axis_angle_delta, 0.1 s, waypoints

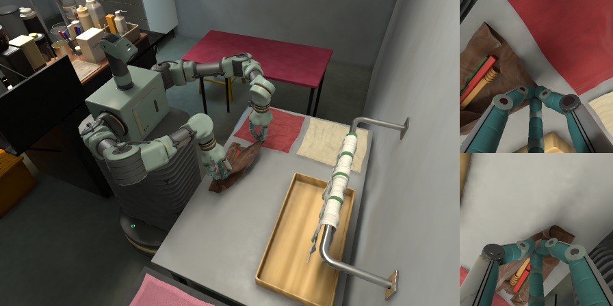R 487 -108 884, 29 0 -96, -96 -1 -29, 0, tips 0 -10 145, 6 3 143, -6 4 144. L 545 148 878, 0 0 -100, 20 98 0, 0, tips 0 6 148, 8 -5 150, -8 -6 150. Base. Camera 839 -732 1769, -31 61 -73, 91 41 -4

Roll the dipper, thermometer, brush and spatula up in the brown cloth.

right position: 3.3 -0.8 -0.9; rotation: -0.72 0.55 -0.43 0.4; thumb: 0.0 0.7 -0.3; index: -0.7 -0.4 -0.4; middle: 0.7 -0.4 -0.5
left position: 1.2 0.3 -1.2; rotation: 0.85 -0.52 0.10 0.2; gripper: 1.0; thumb: 0.0 -1.5 -0.8; index: -2.1 1.2 -1.3; middle: 2.1 1.3 -1.4
base: 0.0 0.0 0.0
